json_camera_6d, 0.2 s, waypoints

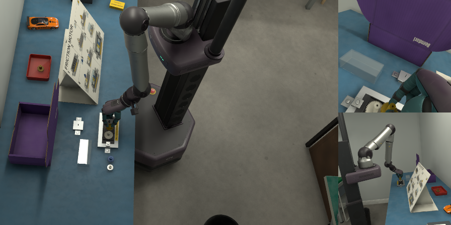R -259 52 1833, -18 72 67, -98 -7 -19, 1, tips 15 35 124, 16 56 126, 7 45 63, -10 42 56, -22 42 51. Base. Camera 1730, 20 -47 -86
{"arm": {"position": [-0.259, 0.052, 1.833], "rotation": [0.086, 0.692, -0.717, -0.980, -0.072, -0.187], "gripper": 0.001, "thumb": [0.015, 0.035, 0.124], "index": [0.016, 0.056, 0.126], "middle": [0.007, 0.045, 0.063], "ring": [-0.010, 0.042, 0.056], "little": [-0.022, 0.042, 0.051]}, "base": [0.000, 0.000, 0.000]}

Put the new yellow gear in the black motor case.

{"arm": {"position": [-0.260, 0.053, 1.835], "rotation": [0.086, 0.692, -0.717, -0.980, -0.072, -0.186], "gripper": 0.000, "thumb": [0.016, 0.045, 0.121], "index": [0.018, 0.045, 0.122], "middle": [0.007, 0.045, 0.063], "ring": [-0.011, 0.042, 0.056], "little": [-0.021, 0.042, 0.051]}, "base": [0.000, 0.000, 0.000]}
